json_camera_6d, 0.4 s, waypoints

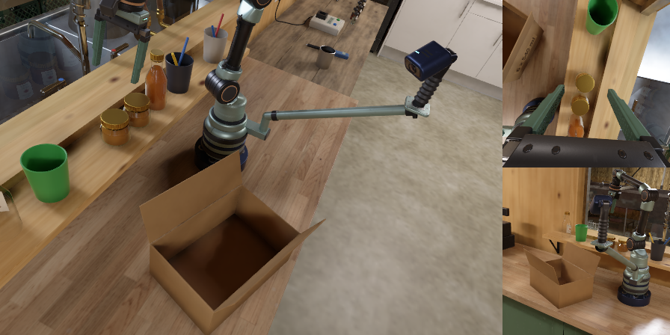R -291 -213 798, -36 74 57, -91 -42 -2, 80. Camera 1762, 20 -70 -69
{"arm": {"position": [-0.291, -0.213, 0.798], "rotation": [-0.224, 0.519, -0.825, -0.907, -0.420, -0.018], "gripper": 0.080}}

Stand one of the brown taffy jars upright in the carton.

{"arm": {"position": [-0.308, -0.173, 0.861], "rotation": [-0.483, 0.129, -0.866, -0.693, -0.661, 0.288], "gripper": 0.080}}
